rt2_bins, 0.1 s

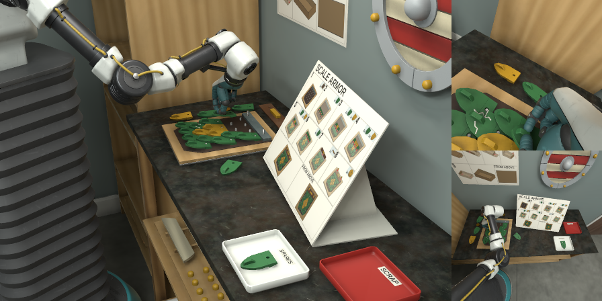R 440 -369 59, -15 7 -99, 48 88 -1, 0, tips 17 36 106, 19 55 108, 7 45 63, -10 43 56, -22 42 51. Base. Camera -688 -1567 748, 62 65 -44, 71 -71 -4

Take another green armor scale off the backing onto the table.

0 135 140 129 127 124 127 255 128 125 130 127 130 130 128 128 128 128 128 128 128 128 128 128 128 128
